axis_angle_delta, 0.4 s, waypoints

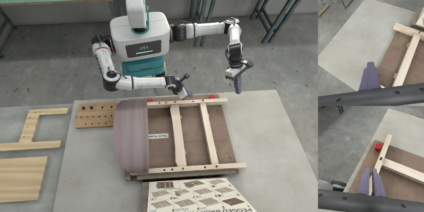R 369 247 932, -7 60 -80, 99 11 -1, 8. L 483 476 1059, 45 22 -87, 45 -89 1, 0. Base. Camera 924 -89 1911, -47 11 -88, 23 97 0

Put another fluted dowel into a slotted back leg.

right position: 2.0 2.2 -1.1; rotation: 0.52 -0.48 -0.71 1.0; gripper: 0.0
left position: 0.0 0.0 0.0; rotation: -0.30 0.57 -0.77 0.2; gripper: 0.0
base: 0.0 0.0 0.0
